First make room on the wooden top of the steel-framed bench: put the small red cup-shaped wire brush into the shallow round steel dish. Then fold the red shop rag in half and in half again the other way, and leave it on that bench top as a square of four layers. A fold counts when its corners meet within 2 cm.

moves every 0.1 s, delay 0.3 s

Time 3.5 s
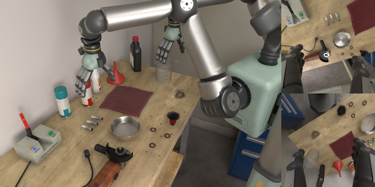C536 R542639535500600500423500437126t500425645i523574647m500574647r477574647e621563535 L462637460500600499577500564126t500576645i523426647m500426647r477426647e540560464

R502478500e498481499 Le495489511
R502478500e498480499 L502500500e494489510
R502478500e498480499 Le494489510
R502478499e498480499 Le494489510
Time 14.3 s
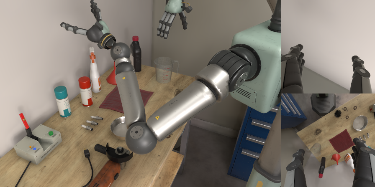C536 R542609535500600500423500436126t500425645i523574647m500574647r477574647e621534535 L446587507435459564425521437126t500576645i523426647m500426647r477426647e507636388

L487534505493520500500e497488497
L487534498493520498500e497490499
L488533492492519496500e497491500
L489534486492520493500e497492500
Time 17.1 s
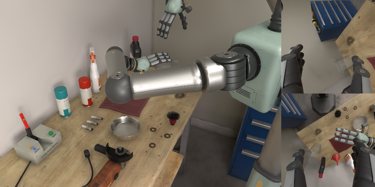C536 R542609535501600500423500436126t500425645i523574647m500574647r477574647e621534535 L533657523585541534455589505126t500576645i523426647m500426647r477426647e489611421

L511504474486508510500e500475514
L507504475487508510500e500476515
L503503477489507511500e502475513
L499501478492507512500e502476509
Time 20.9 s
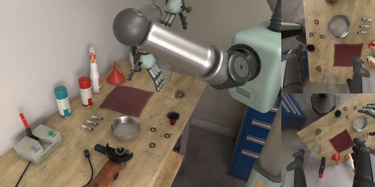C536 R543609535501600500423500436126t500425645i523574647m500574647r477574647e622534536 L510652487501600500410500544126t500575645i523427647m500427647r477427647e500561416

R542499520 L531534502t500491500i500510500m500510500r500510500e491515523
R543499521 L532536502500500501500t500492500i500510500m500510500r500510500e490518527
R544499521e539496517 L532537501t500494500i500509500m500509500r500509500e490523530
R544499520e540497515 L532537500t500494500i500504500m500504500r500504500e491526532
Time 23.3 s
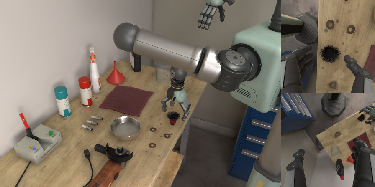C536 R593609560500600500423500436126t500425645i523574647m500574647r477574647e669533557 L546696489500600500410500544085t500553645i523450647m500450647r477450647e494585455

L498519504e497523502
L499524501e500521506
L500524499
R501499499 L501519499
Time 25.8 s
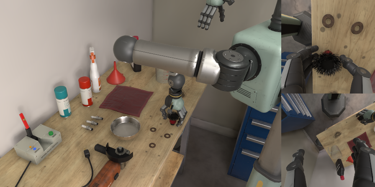C536 R593609560500600500423500436126t500425645i523574647m500574647r477574647e669533557 L545709491500600500410500544055t500540645i523468647m500468647r477468647e493597457

Lt500495500i500506500m500506500r500506500
Lt500494500i500506500m500506500r500506500
Lt500494500i500506500m500501500r500506500
Lt500499500i500506500r500506500
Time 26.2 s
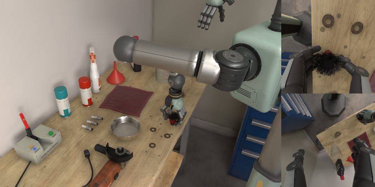C536 R593609560500600500423500436126t500425645i523574647m500574647r477574647e669533557 L545709491500600500410500544043t500534645i523474647m500474647r477475647e493597457

Li500506500r500506500
Li500506500r500506500
Li500506500r500506500
Li500506499r500501499
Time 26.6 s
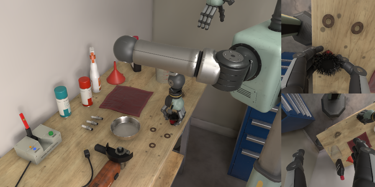C536 R593609560500600500423500436126t500425645i523574647m500574647r477574647e669533557 L545709491500600500410500544039t500531645i523481647m500474647r477481647e493597457

Li500506499r500500499
Li500506499
Li500505500
hold
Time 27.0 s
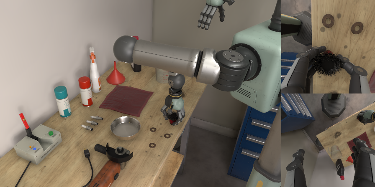C536 R593609560500600500423500436126t500425645i523574647m500574647r477574647e669533557 L545709491500600500410500544040t500532645i523488647m500474647r477484647e493597457

Lt500496499i500499500m500503499r500502500
Lt500491498i500501499m500505499r500504499
Lt500489497i500503498m500506498r500505498
Lt500491498i500504498
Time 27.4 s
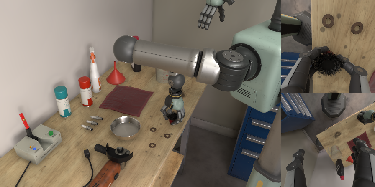C536 R593609560500600500423500436126t500425645i523574647m500574647r477574647e669533557 L545709491500600500410500544040t500532645i523492647m500475647r477484647e493597457

Li500505498m500506498r500505498
L501493499t500495499i500503499m500505499r500504499
L501486499
L499476499i500502500
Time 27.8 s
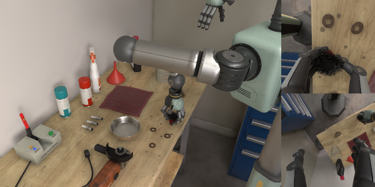C536 R593609560500600500423500436126t500425645i523574647m500574647r477574647e669533557 L545709491500600500410500544034t500528644i523492645m500476646r477486646e493597457

L496469499
L490468497t500493499m500506499
L485471495t500492499i500504499r500504499
L487478495t500491498i500504498m500507498r500505499
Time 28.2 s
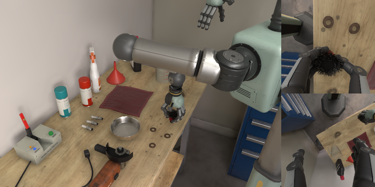C536 R593609561500600500423500436126t500425645i523574647m500574647r477574647e669533557 L545702491500600500410500544034t500528644i523493646m500477647r477486646e493591453

L491485497e498489485
L496493498e500493494
Li500503499r500505498
hold
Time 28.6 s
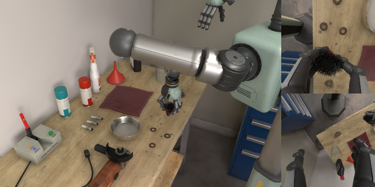C536 R593609560500600500423500436126t500425645i523574647m500574647r477574647e669533557 L539691489500600500410500544033t500528644i523493645m500477647r477486646e492585444

hold
L493498497
L483498495500499500500
L471499491500498500500
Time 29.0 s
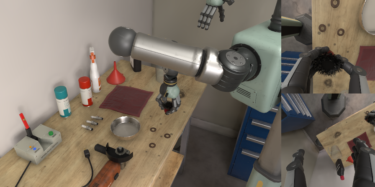C536 R593609561500600500423500436126t500425645i523574647m500574647r477574647e669533557 L538691489500600500410500544033t500528644i523494645m500477647r477487646e492584444

L461499488500497500500
L455499486500496500500e498503460
L453499486500496501500e499503461
L452499486500497501500e501505465
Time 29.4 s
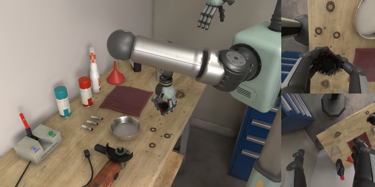C536 R593609561500600500423500436126t500425645i523574647m500574647r477574647e669533557 L529691487500600500409500542033t500528644i523494645m500477647r477487646e490586431

L453499486500497501500
L452498486500496501500e502513472
L454500486500496501500e502513478
L459510487500497501500e501509488
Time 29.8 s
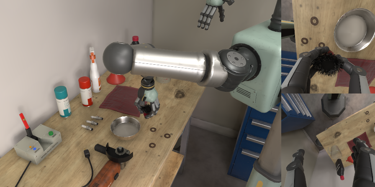C536 R593609560500600500423500436126t500425645i523574647m500574647r477574647e669533557 L508691481501600500407501537033t500528644i523494645m500477647r477487646e491588415

L469520490499498501500e499512498
L483524494e498515503
L496523498
L501517501
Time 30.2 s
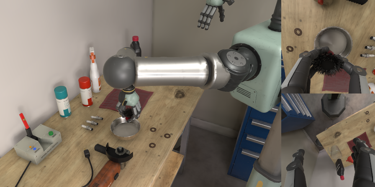C536 R593609560501600500423500436126t500425645i523574647m500574647r477574647e669533558 L489694476500600500406500533033t500528644i523494645m500477647r477487646e491593408

L502514500t500493499i500502500m500505499r500504499
L502507500t500498500i500501500m500502500r500501500
Lt500501500i500500499m500499500r500499500
L502498500i500500499
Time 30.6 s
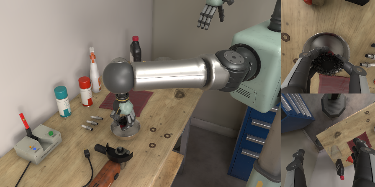C536 R593609560501600500423500436126t500425645i523574647m500574647r477574647e669533557 L486704475500600499405500532033t500528644i523493645m500477647r477487646e491598410

Lt500501500i500499500m500499500r500499500
Li500498500m500499500
Lt500503500i500496501m500497500r500497500
Lt500507500i500489501m500494500r500490500
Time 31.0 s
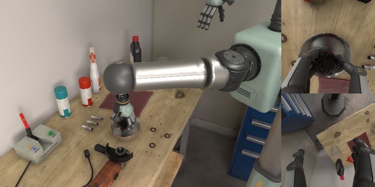C536 R593609560500600500423500436126t500425645i523574647m500574647r477574647e669533557 L486705475500600500405500532037t500529645i523493645m500475647r477485646e491598410

Lt500513500i500481501m500491500r500482500
Lt500513500i500479501m500489500r500481500
Lt500512500i500478500m500488499r500483500
Lt500512500i500481500m500488500r500487500
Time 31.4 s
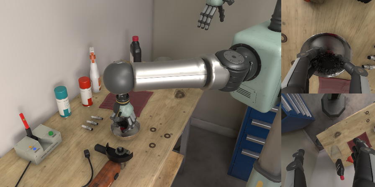C536 R593609560500600500423500436126t500425645i523574647m500574647r477574647e669533557 L486705475500600500405500532048t500535645i523483646m500470647r477477646e491598410

Lt500509500r500491500
Lt500505500m500496500
L501498500t500501500i500497500
L501491500t500499500
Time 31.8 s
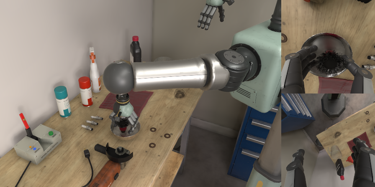C536 R593609560501600500423500436126t500425645i523574647m500574647r477574647e669533557 L486705475500600500405500532074t500549645i523459647m500457647r477459647e491598410

L502482500t500498500
L502470501t500497500
L502463504t500497500
L504468517t500497500
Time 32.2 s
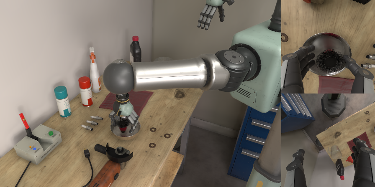C536 R593609560501600500423500436126t500425645i523574647m500574647r477574647e669533557 L486702475500600500405500532076t500550645i523457647m500456647r477457647e491597409

L505478529500500499500
L505488529
L504494522
L502497510
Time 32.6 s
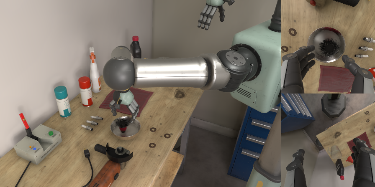C536 R593609560500600500423500436126t500425645i523574647m500574647r477574647e669533557 L487689482500600500405500532074t500547645i523457647m500456647r477457647e491592413

L502498502
hold
hold
Li500499500r500499500
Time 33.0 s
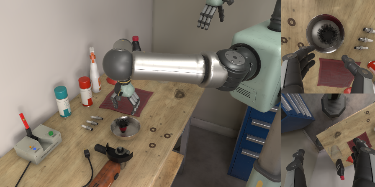C536 R593609561501600500423500436126t500425645i523574647m500574647r477574647e669533557 L487688488501600500405501532073t500546645i523457647m500456647r477457647e490591418

Lt500504501i500491501m500496501r500491501
Lt500514503i500474499m500486502r500474499
Lt500523502i500453490m500477501r500458493
Lt500526499i500457487m500475499r500454485
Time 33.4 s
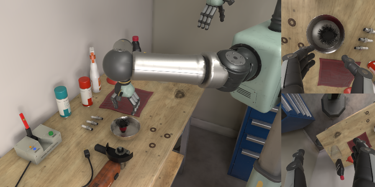C536 R593609560500600500423500436126t500425645i523574647m500574647r477574647e669533557 L488688487500600500405501532073t500546645i523456647m500456647r477456647e490591418

Lt500517498i500470486r500471488
Lt500510497i500486491r500486491
Li500491493r500492493
Lt500502499i500494495
